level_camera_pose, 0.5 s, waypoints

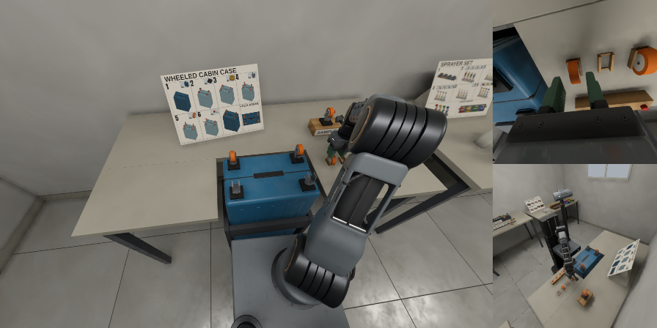R 371 544 483, 0 100 1, 99 0 13, 37. Base. Head -5 52. Camera 609, 0 79 62, 100 0 0
R593636371500600501599500513037 B500500500 E500500

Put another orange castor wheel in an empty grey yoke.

R593641371500600501599500513000
